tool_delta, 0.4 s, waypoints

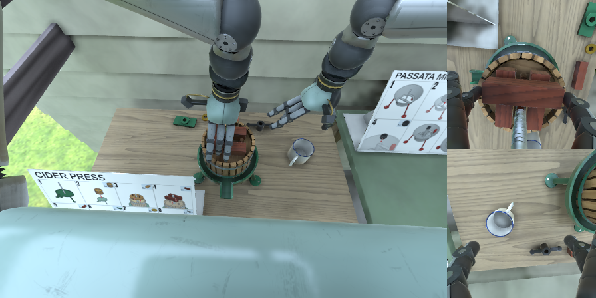R 245 462 335, -4 100 -7, -100 -3 5, 117, tips 0 -68 145, 23 99 132, 0 66 147, -23 103 129. L -12 440 293, -11 99 -2, 4 2 100, 108, tips 0 65 145, 23 -87 141, 0 -61 148, -23 -78 145. Base. Camera 697, 0 88 48, 100 0 0

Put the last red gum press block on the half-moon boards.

R500500500500501500501t500501500i500504496m500500500r500500500 L500500495500500500508t500503500i500491493m500495499r500482490 B500500500
